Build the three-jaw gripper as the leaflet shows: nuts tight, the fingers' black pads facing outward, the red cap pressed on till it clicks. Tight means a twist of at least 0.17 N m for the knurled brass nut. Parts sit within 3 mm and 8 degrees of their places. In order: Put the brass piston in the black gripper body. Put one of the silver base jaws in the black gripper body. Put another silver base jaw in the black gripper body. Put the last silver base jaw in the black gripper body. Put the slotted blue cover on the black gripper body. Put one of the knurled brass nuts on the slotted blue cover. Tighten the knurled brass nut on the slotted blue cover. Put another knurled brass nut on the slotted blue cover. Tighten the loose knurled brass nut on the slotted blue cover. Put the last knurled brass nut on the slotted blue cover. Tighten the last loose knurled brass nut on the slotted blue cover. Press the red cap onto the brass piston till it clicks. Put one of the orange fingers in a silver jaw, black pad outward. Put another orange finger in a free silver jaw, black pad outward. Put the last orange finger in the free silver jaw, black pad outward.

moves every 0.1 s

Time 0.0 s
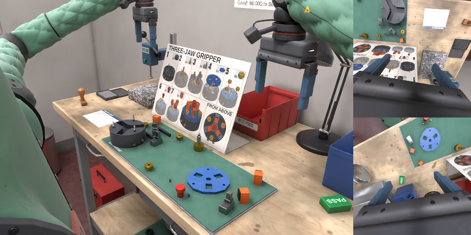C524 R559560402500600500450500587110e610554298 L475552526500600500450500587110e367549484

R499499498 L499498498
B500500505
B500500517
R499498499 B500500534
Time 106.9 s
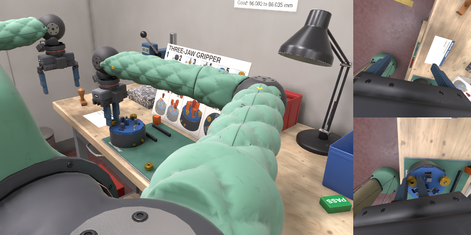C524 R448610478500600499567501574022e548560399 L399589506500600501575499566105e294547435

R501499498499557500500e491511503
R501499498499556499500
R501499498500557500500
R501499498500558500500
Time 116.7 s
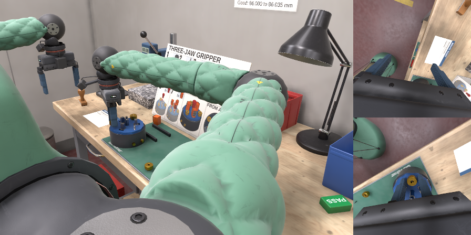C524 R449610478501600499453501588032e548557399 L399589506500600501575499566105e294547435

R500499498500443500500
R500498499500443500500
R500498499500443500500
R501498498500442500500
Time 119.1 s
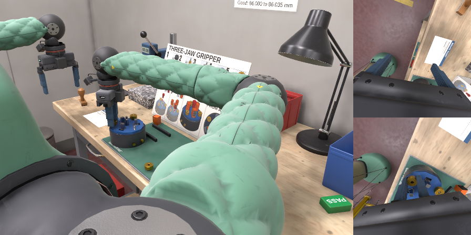C524 R448610477500600499532501595023e548559399 L399589506500600501575499566105e294547435

R501498498500557499500
R501498498500557499500
R501498498500556499500
R501498498500557500500e493511502
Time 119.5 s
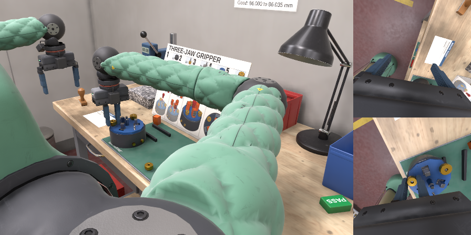C524 R449611477500600499591501542023e548561399 L399589506500600501575499566105e294547435

R501498498500557500500
R501498498500558500500
R501498498500558500500
R501498498500556500500
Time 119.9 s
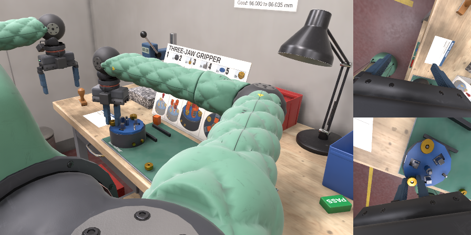C524 R449611477499600500593501462023e548564399 L399589506500600501575499566105e294547435

R501498498500556500500
R501498498500557500500e491514502
R501498498500557500500
R501498498500557500500
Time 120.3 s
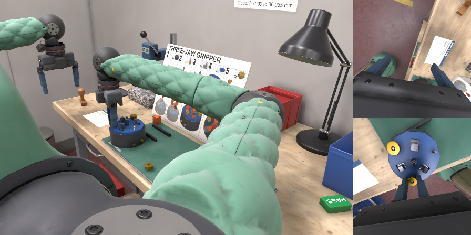C524 R449611477499600501536501407023e548568398 L399589506500600500575499566105e294547435

R501498498500556500514
R500498498500543500508
R500499498500521500500
R499499499500491500500
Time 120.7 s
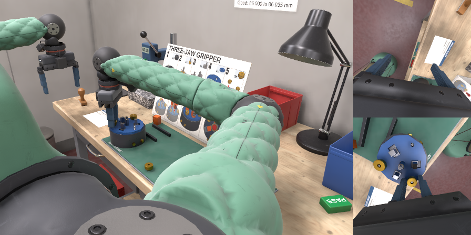C524 R449611477500600501489501401031e547571398 L399589506500600501575499566105e294547435

R500498499500463500500
R500498499500447500500
R500498498500442500500
R500499498500443500500
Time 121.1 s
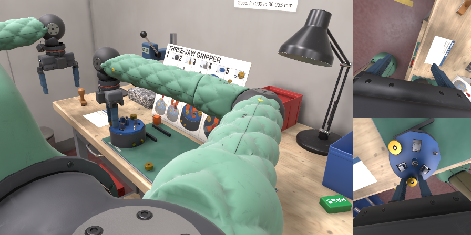C524 R449611477500600500559500419031e548567398 L399589506500600500575499566105e294547435

R500498498500442500500e494496503
R500498498500443500500
R500498498500443500500
R500498499500443500500
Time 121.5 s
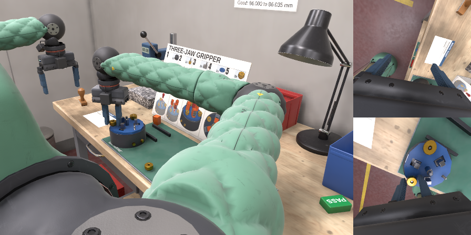C524 R449611477500600499599500488031e548564399 L399589506500600501575499566105e294547435

R500498499500443501500
R500498499500442501500
R501498498500443500500e493500503
R501498498500442500500
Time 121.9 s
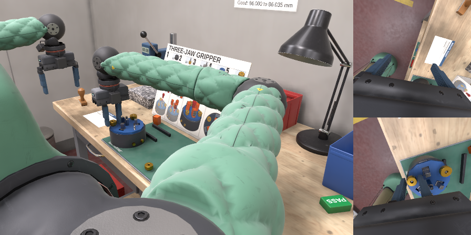C524 R449611477500600499576501565031e548561399 L399589506500600501575499566105e294547435

R500499498500443500500
R500499499500442501500
R500498498500442500500
R501497499500443500500
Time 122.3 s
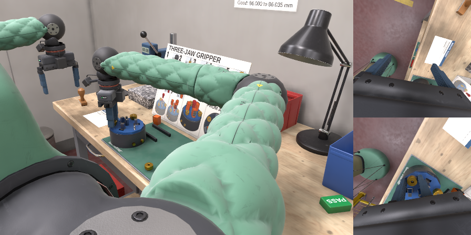C524 R449611477501600499503501600031e548559399 L399589506500600501575499566105e294547435

R500498499500443500500
R500499498500442501500
R500499498500443501500
R501498498500442500500e493502503
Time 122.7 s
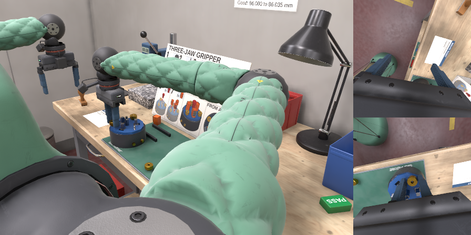C524 R449611477501600500428501570031e549556399 L399589506500600501575499566105e294547435

R500498499500443500500
R500498499500443500500
R500498498500443500500
R500498498500443500500
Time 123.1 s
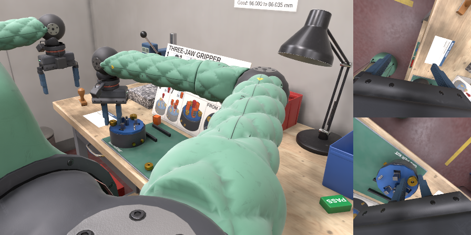C524 R449611477501600500400501495031e549555399 L399589506500600500575499566105e294547435

R500498499500443500469
R500498499500457500500
R500498498500478500500
hold
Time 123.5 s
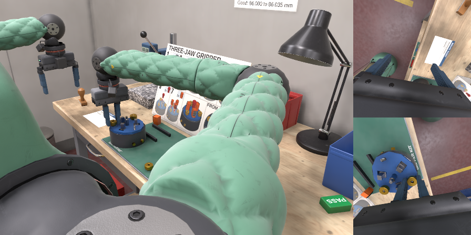C524 R449611477501600500414501448024e549554399 L399589506500600501575499566105e294547435

hold
hold
R501499498500523500500
R501499498500545500500e494509502
R501499498500556500500
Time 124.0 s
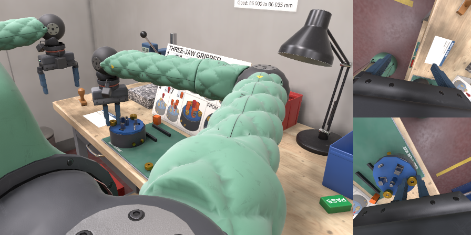C524 R449611477501600500403501475024e549554399 L399589506500600501575499566105e294547435

R501499498500558500500
R501499498500557500500
R501499498500558500500
R501499498500557500500e492510503
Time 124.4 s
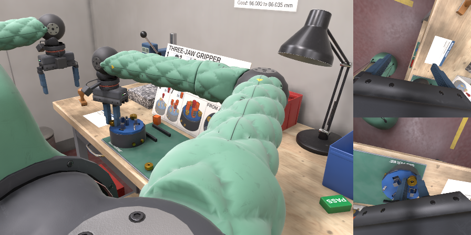C524 R449611477500600500411501545024e549556399 L399589506500600501575499566105e294547435

R501499498500557499500
R501499498500558499500
R501499498500558499500
R501499498500557500500
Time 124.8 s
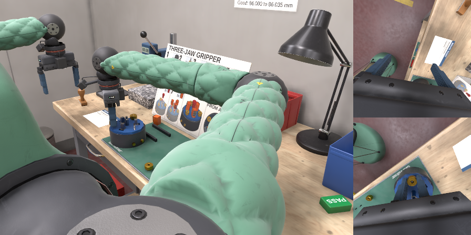C524 R449611477500600499471501596024e548558399 L399589506500600501575499566105e294547435

R501499498500558500500
R501499498500557500500e492511503
R501499498500558499500
R501499498500557500500
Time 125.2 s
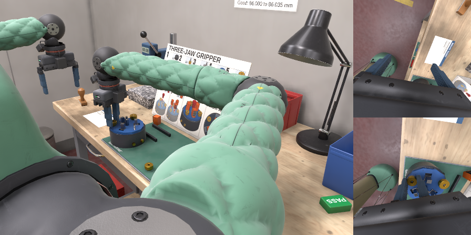C524 R449611477500600499559501581024e548560399 L399589506500600501575499566105e294547435

R501499498500557500500
R501499498500558500500
R501499498499556500500
R501499498499558500500e491511503
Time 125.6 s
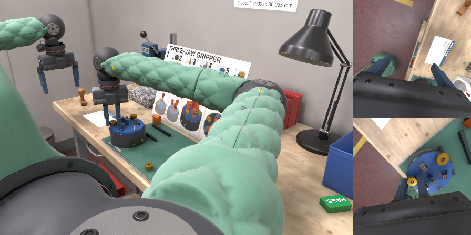C524 R449611477499600500599501512024e549562399 L399589506500600501575499566105e294547435

R501499498500557500500
R501499498500558499500
R501499498500558499500
R501499498500557500500e492511502
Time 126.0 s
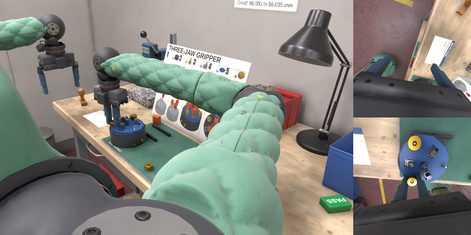C524 R449611477499600500577501436024e548565399 L399589506500600501575499566105e294547435

R501499498500557500500
R501499498500557500500
R501499498500556500515e491512502
R501499498500542500508
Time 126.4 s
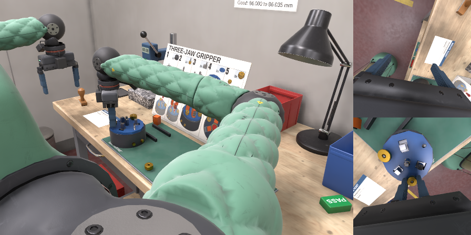C524 R449611477499600501507501400024e548569398 L399589506500600501575499566105e294547435

R501499498500522500500
hold
hold
R499498499500485500500
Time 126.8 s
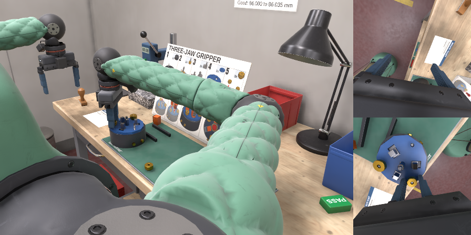C524 R449611477500600501488501401032e548570398 L399589506500600501575499566105e294547435

R499498499500464500500
R500498499500448500500
R501499498500444500500
R500498498500443500500e494496503
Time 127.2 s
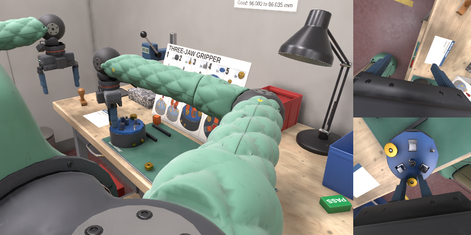C524 R449611477499600500549500413032e548567398 L399589506500600500575499566105e294547435

R500498498500443500500
R500498499500444500500
R500498499500443500500
R500498498500444501500
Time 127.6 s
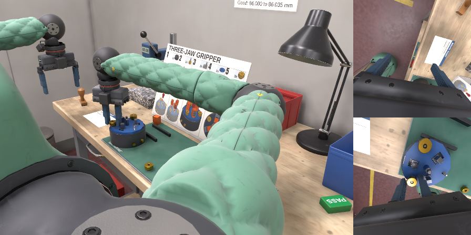C524 R449611478500600499594500466032e548564399 L399589506500600501575499566105e294547435

R500498498500443501500
R501498499500443500500
R500498498500444500500e493499503
R500499498500444501500
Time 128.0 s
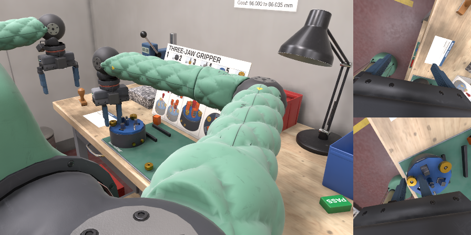C524 R449611477500600499584500554032e548561399 L399589506500600501575499566105e294547435

R500499498500443501500
R501498499500444500500
R501498499500443500500
R500498499500444500500
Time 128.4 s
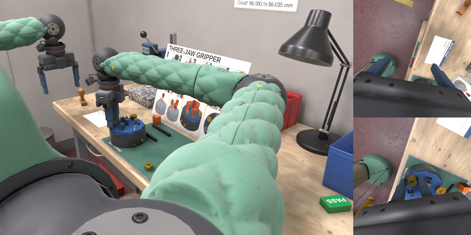C524 R449611477501600499518501598032e548558399 L399589506500600501575499566105e294547435

R500498498500445501500
R500498498500443501500
R501499498500443500500
R500499499500444500500e494502502
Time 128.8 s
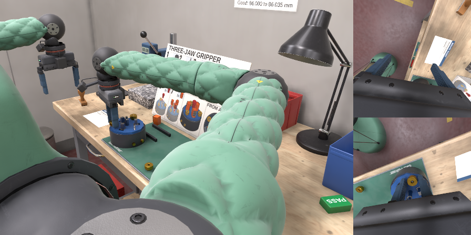C524 R449611477501600499441501581032e548556399 L399589506500600501575499566105e294547435

R500498499500444500500
R500498499500444500500
R500498498500443500500
R500498498500444501500
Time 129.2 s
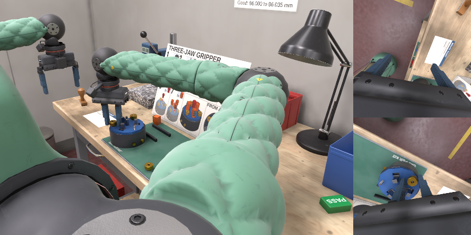C524 R449611477501600500401501513032e548555399 L399589506500600501575499566105e294547435

R500498498500444501500
R500498499500445500500
R500498499500453500468
R500498498500473500500
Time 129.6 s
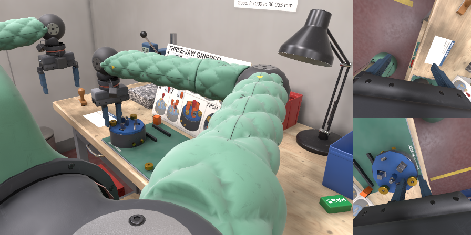C524 R449611478500600500420500440032e549554399 L399589506500600501575499566105e294547435

R501499498
hold
hold
hold
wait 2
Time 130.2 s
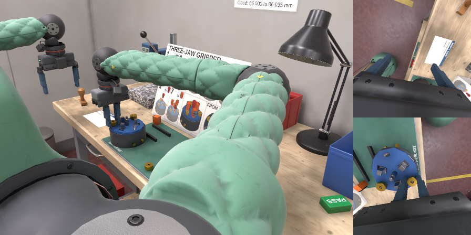C524 R449611477500600500425500434024e549554399 L399589506500600501575499566105e294548435

R501499499500522500500e494508502
R501499498500545500500
R501499498500556500500
R501499498500556499500
